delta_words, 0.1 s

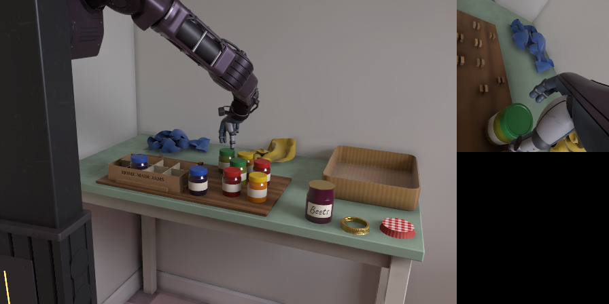R 11 401 1361, 0 100 1, -40 -1 92, 64, tips 13 1 105, 20 77 106, 5 78 106, -9 34 56, -18 33 50. Base. Camera 1315, 1 30 95, 100 -3 0

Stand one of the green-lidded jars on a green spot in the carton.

R left 1 down 13 close 6t500503500i500496500m500496500l499500500 B500500500
